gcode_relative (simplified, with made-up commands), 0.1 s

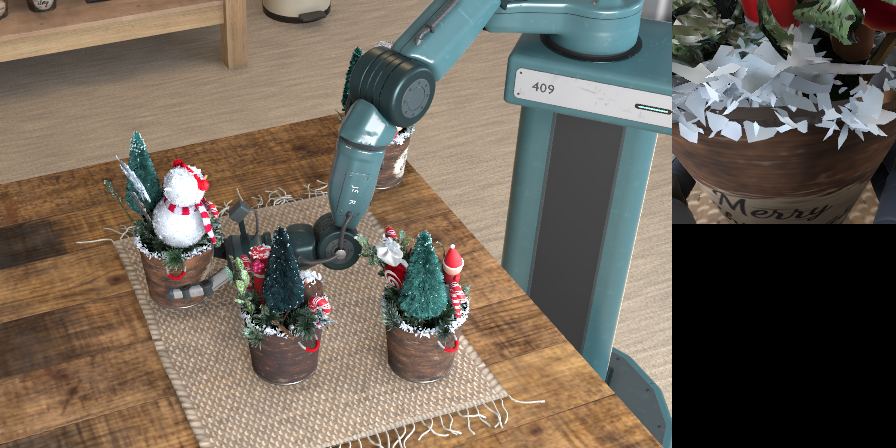R 508 -457 53, 50 -86 -12, -87 -50 0, 85, tips 0 -50 122, 10 50 124, -10 48 124. Camera 1567 178 1021, -76 -29 -59, -36 93 2

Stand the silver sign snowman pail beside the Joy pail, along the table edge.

G91 G1 X0.4 Y0.5 Z1.1 A0.0 B0.0 C0.0 S70.0
